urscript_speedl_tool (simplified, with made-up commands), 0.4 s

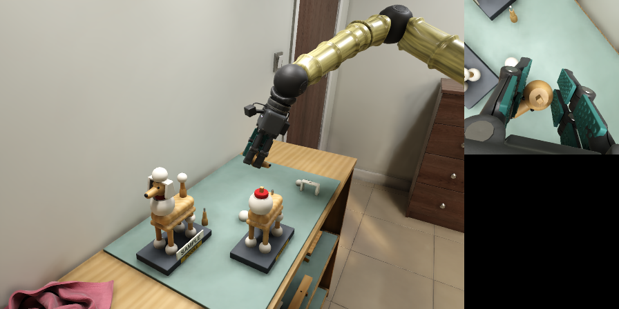R 66 371 799, -37 93 -1, -1 0 100, 37. Camera 549, 1 42 91, 100 -2 0

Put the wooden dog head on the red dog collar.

speedl(in_tool([0.012, -0.097, -0.039, -0.26, 0.00, 0.64]), a=5)
rq_move(255)
